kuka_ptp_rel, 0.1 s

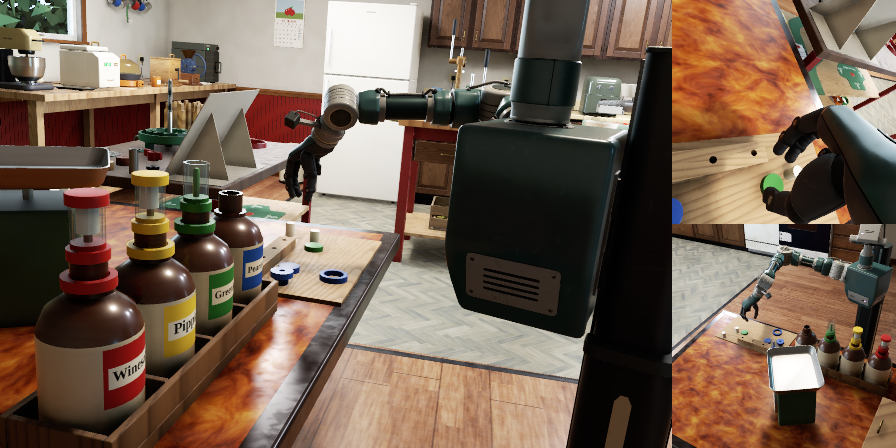R joints 112 64 -113 96 67 -67 61, 605 -351 917, -1 0 -100, 91 -40 -1, 34, tips 15 22 125, 24 71 125, 6 71 125, -10 40 66, -21 39 60. Torso joints 576. Base. Camera -111 764 1202, 47 -84 -25, -86 -50 7

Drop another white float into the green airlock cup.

PTP_REL {A1 -0.84, A2 -0.11, A3 -1.38, A4 -3.04, A5 -0.39, A6 1.93, A7 0.31}
GRIP(33.4)
